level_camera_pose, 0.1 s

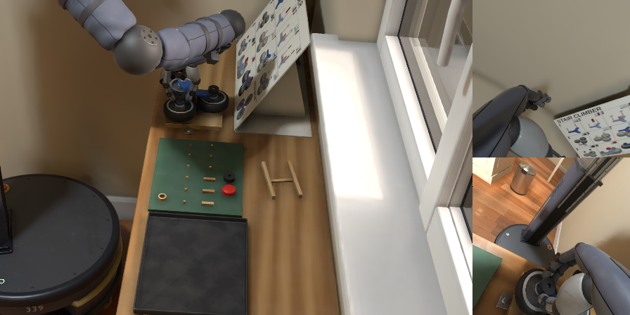R -60 976 1439, 0 100 0, -99 0 16, 22, tips 15 26 124, 24 62 126, 7 63 126, -10 40 66, -21 39 60. L 102 503 1657, 0 100 0, -97 0 -24, 96, tips 15 12 123, 21 -106 124, 4 -106 125, -13 -107 122, -28 -104 102. Camera 1815, 5 63 78, 100 -8 0
R485744610500600500401500516022t500500500i500500500m500500500r500500500l500500500 L525626664500600500403500476096t500500500i500500500m500500500r500500500l500500500

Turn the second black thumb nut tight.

R485744610500600500420500560005t501512498i499498498m499497497r500500497l500500497
